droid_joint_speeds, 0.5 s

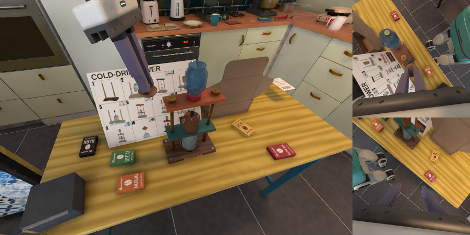R joints 135 82 -103 120 -65 102 -13, 342 -336 292, 11 17 -98, 82 -57 0, 72. L joints 126 40 -101 95 -52 88 -36, 434 124 330, -2 -26 -96, -100 4 1, 14. Torso joints 332. Base. Head 8 46. Camera 150 11 522, 69 10 -72, 14 -99 0

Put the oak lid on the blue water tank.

[0.00, 0.00, 0.00, 0.00, 0.00, 0.00, 0.00, 0.44, 0.12, -0.59, 0.06, -0.74, 0.14, 0.19, 0.11, 0.91, -0.001, 0.000, 0.000, 0.000, 0.00, 0.00]
